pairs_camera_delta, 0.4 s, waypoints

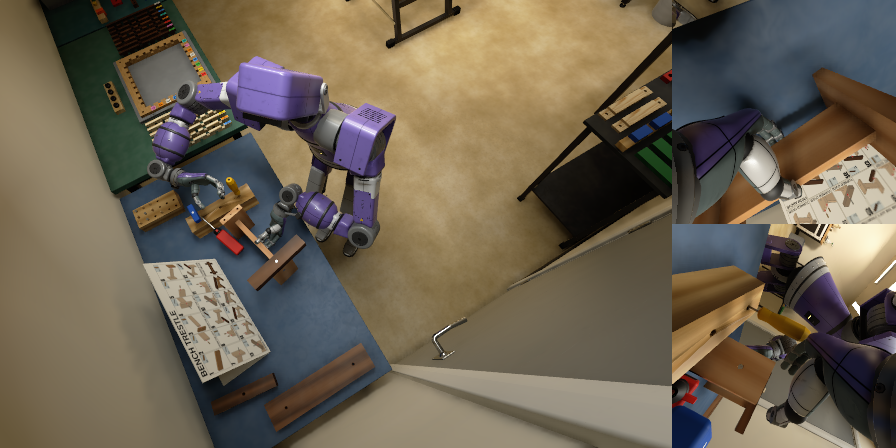R -447 -84 1271, 53 82 -22, 85 -51 13, 60, tips 15 9 124, 21 84 125, 4 84 125, -13 85 122. L -276 75 1300, -70 68 -21, -8 -37 -93, 63, tips 15 -9 124, 21 -87 126, 4 -87 125, -12 -87 122. Base. Camera 2111, -6 -36 -93

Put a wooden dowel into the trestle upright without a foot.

R: position x=-35 y=-55 z=+15 rotation rx=+0.0 ry=+0.1 rz=-0.1 grip=+1 thumb thumb_x=+0 thumb_y=+0 thumb_z=+0 index index_x=+0 index_y=+0 index_z=+0 middle middle_x=+0 middle_y=+0 middle_z=+0 ring ring_x=+0 ring_y=+0 ring_z=+0 | L: position x=+0 y=-1 z=-1 rotation rx=-0.2 ry=-0.1 rz=+0.0 grip=-15 thumb thumb_x=+4 thumb_y=-54 thumb_z=-18 index index_x=-1 index_y=+33 index_z=-6 middle middle_x=+1 middle_y=+19 middle_z=-3 ring ring_x=+0 ring_y=+9 ring_z=-1 | base forward=+0 left=+0 turn_left=+0.0
